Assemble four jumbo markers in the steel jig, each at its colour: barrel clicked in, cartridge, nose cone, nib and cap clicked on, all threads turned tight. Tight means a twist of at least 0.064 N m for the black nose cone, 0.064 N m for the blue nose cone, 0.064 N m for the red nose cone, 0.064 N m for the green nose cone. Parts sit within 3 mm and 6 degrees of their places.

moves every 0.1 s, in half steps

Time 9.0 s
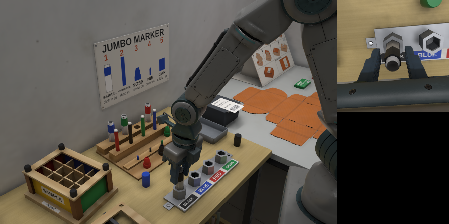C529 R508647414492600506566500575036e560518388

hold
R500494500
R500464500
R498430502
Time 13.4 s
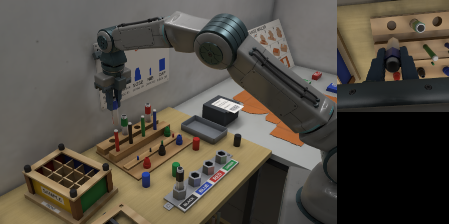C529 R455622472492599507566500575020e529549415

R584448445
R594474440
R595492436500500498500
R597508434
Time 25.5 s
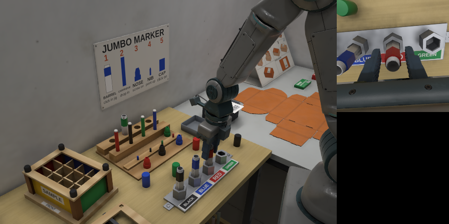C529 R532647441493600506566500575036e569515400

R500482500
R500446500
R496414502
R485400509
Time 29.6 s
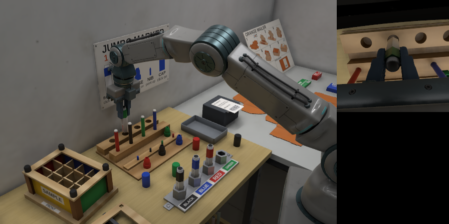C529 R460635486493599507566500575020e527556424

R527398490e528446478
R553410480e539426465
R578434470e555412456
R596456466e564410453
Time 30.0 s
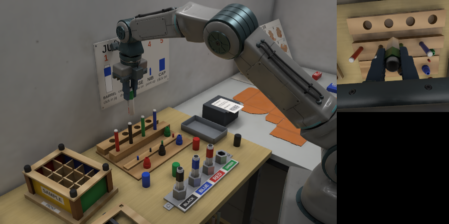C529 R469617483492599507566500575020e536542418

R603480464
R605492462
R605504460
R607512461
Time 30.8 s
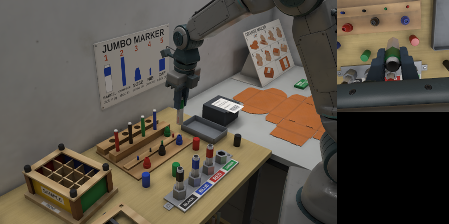C529 R509618468492599507566500575020e565517403

R601536464
R599540464
R596548466
R590552467
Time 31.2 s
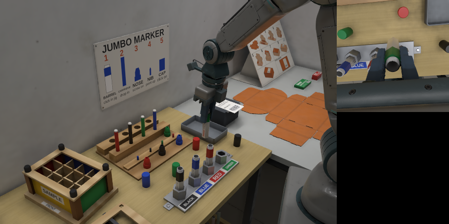C529 R530626460492599507566500575020e577513400

R572556472
R553554480
R527536490
R510514497
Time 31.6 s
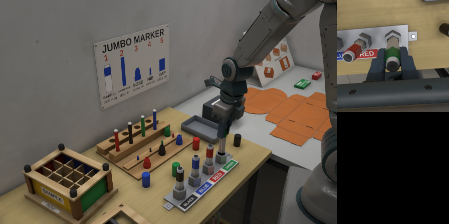C529 R544637454493600507566500575020e578513401

hold
hold
R498502500
R498506500498500500500
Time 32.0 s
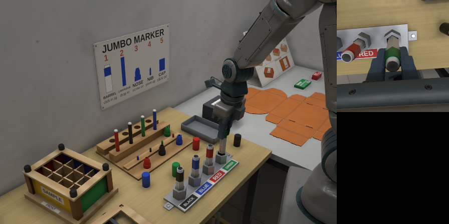C529 R544638454493600507566500575020e578513402

R498510500
R500516500
R500526500
R500536500
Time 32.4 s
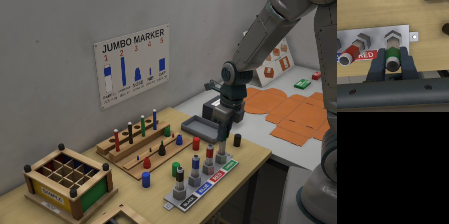C529 R544641454493600506566501575020e575514404

R500542500
R500544500
R500536500
hold
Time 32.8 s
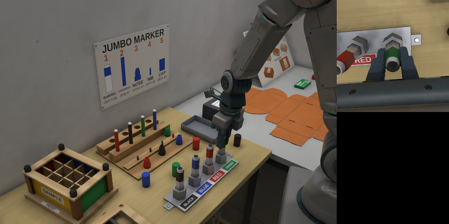C529 R544647454492600506566501575020e571516407

hold
R500506500
R500500500
R500498500
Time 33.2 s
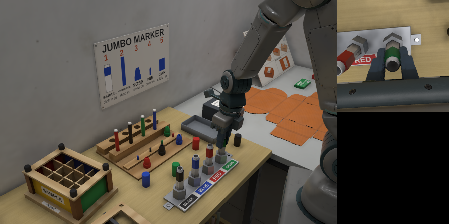C529 R544647454492600506566501575020e571516407

hold
hold
R500498500500500500516
hold
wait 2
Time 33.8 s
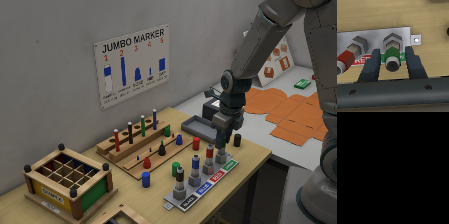C529 R544647454492600506566501575036e571516407

R500480500
R500446500
R492418501500500500492
R478406504500500498500
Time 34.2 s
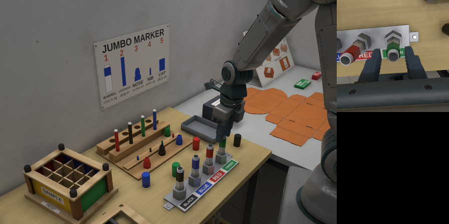C529 R544640454492600506566501575035e578513402

R453416510498500496500
R423438516
R401464520498500496500
R391482521498500496500e421524510
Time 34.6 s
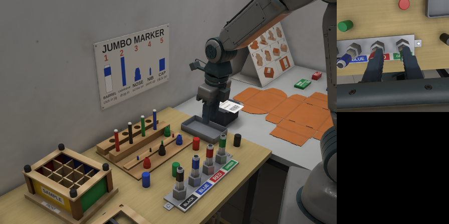C529 R530624457495600505566500575028e577513400

R391494521e413532513
R391502521498500498500
R391508521498500498500
R391512521496500498500
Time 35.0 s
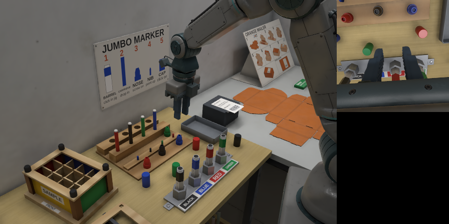C529 R507624462497600503567500575028e559520403

R393516520
R393518520498500498500
R395522520
R395526520498500498500
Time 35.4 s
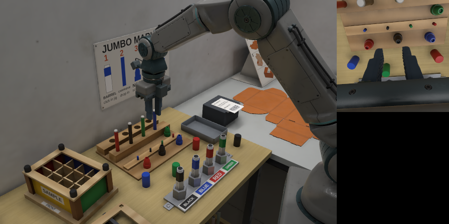C529 R485627466499600501566500575028e543532409

R403528520498500498500
R415530517
R441526511
R472514504500500500500
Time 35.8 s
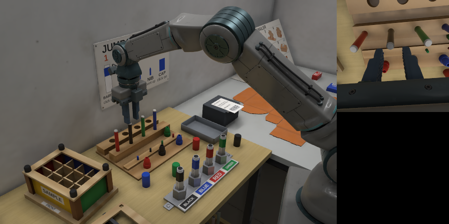C529 R468633469501600500566500575028e531546415

hold
R500498500
hold
hold
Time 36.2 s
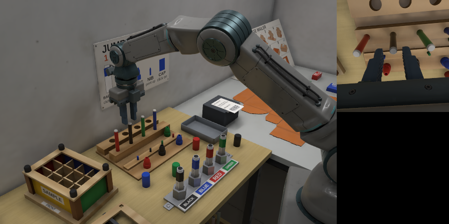C529 R467633470501600500566500575028e530547415

R502516500
R500528502
R500528502
R500514500
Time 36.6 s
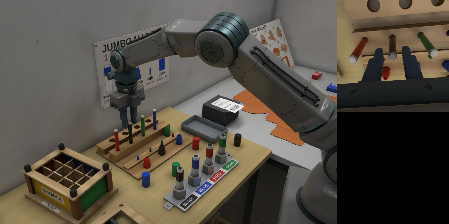C529 R467638470501600500566500575028e529548416

hold
hold
R500500500500500500481
hold
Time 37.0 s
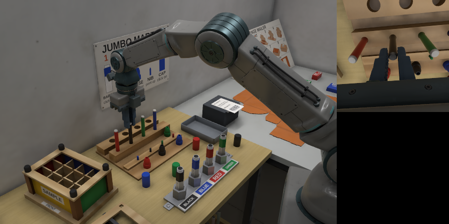C529 R467638470501600500566500575012e529548415

hold
hold
R500494502
R500462502
R502426500
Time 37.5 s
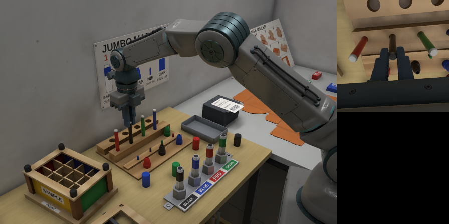C529 R467636470501600500566500575012e530548415

R507402489
R518400476
R534416451e545438454
R555436429e555428439
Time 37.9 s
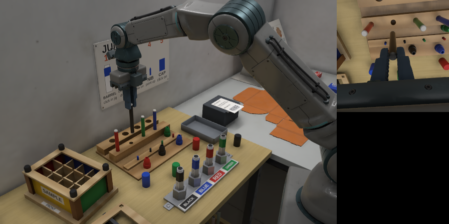C529 R471617465500600500566500575012e537538410

R563458413
R567472410
R569482408
R569486406
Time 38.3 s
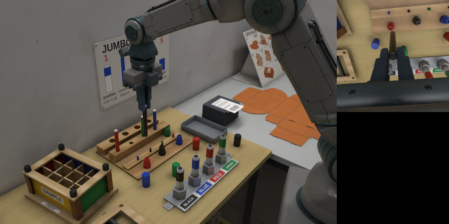C529 R484610447500600500566500575012e551523398

R569490406
R569496408
R569500408498500500500
R567504408
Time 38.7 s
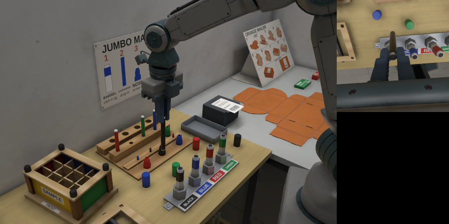C529 R498609428500600500566500575012e569514390

R560510417
R549514432
R529512460
hold
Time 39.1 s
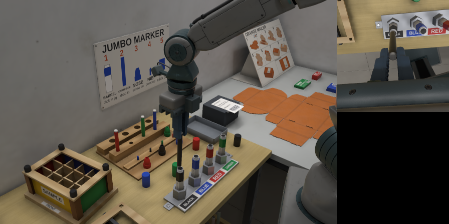C529 R508611414500600500566500575012e581511388

hold
hold
R500502502
R500506504
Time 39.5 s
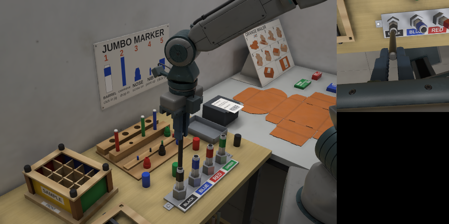C529 R508611414500600500566500575012e581511388

R500512504500500498500
R500520502
R500540500
R500562500
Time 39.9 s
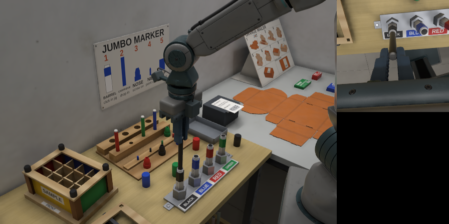C529 R508616414501600499566500575012e578512388

R502574498
R500574498
R500572500
R500568500
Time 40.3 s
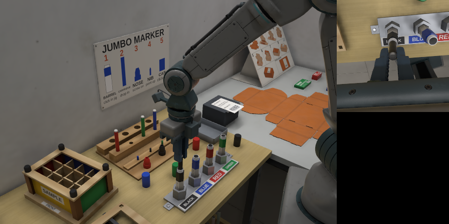C529 R508631414501600499566500575012e568514388

R500546500
R502520500
R502504500502500502500
R500500500
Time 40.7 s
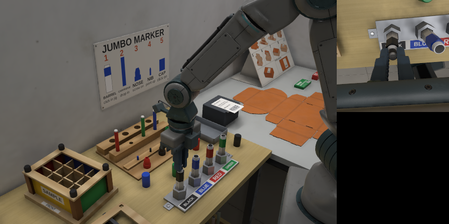C529 R509637414501600500566500575012e564516388

R500500500500500500500
hold
R500500500
R500500500500500500516
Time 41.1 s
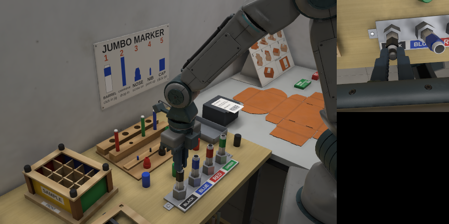C529 R509637414500600500566500575012e564516388

hold
R500500500
hold
R500494500
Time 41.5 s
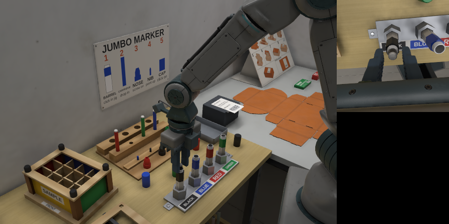C529 R509637414500600500566500575028e564516388

R498466506
R495438518
R486440553
R477464590
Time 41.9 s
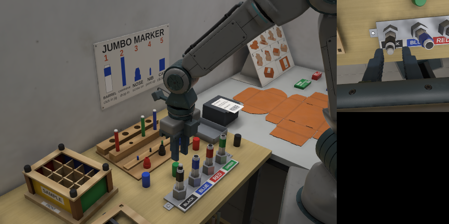C529 R507628418500600500566500575028e569514389

R469486613e452520526
R467494615
R469498613
R469502615
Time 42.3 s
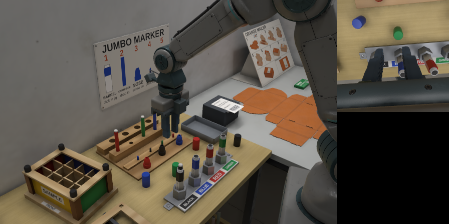C529 R501626441501600500566500575028e558519396

R469504615
R469506615
R469508613
R469512613
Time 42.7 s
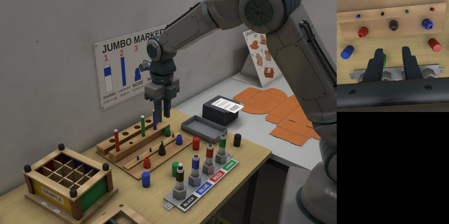C529 R495627465501600500566500575028e548528408

R469514611
R470520609
R474526596
R480532576
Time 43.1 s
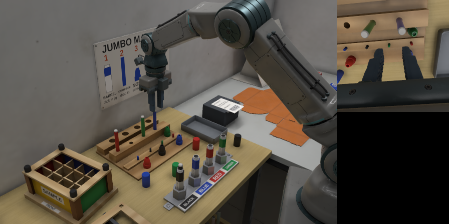C529 R489631487501600499566500575028e539541422

R487522541
R495508514
hold
hold
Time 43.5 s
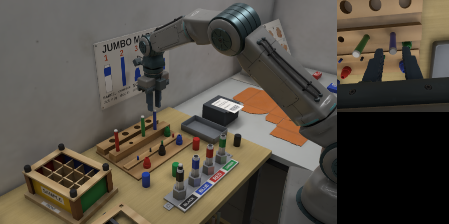C529 R487634492501600500566500575028e537545427

R502514500
R502528500
R502526500
R500514500
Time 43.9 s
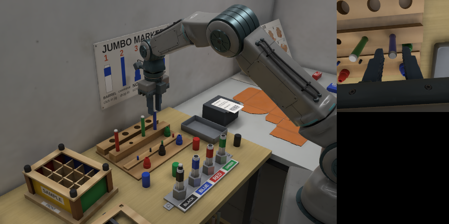C529 R487637492500600500566500575028e537546427

hold
hold
R500500500500500500482
R500500500
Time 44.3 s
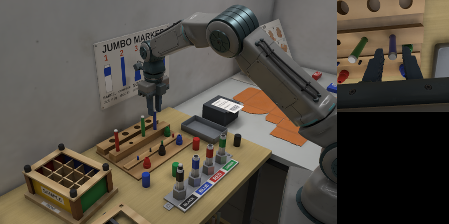C529 R487638492500600500566500575028e537546427

hold
hold
R500494500
R500468500
